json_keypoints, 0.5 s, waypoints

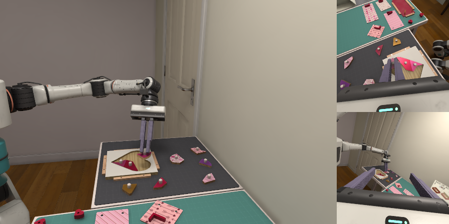R 403 -157 319, 30 95 -7, 92 -27 27, 128. L 557 372 79, 26 -53 -81, -90 -44 1, 10. Base. Camera 974 -218 435, -46 84 -28, 87 49 3
{"right": {"points": [366.9, -270.9, 327.8, 334.6, -136.7, 299.1, 471.2, -176.9, 339.6]}, "left": {"points": [525.8, 435.5, 175.7, 542.9, 365.2, 78.8, 570.2, 378.7, 78.5]}, "base": [0.0, 0.0, 0.000]}

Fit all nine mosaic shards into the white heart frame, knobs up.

{"right": {"points": [366.0, -271.4, 327.7, 333.8, -137.2, 299.1, 470.4, -177.3, 339.6]}, "left": {"points": [548.1, 425.6, 157.9, 546.4, 354.6, 60.7, 566.6, 357.1, 60.6]}, "base": [0.1, 0.0, 0.000]}
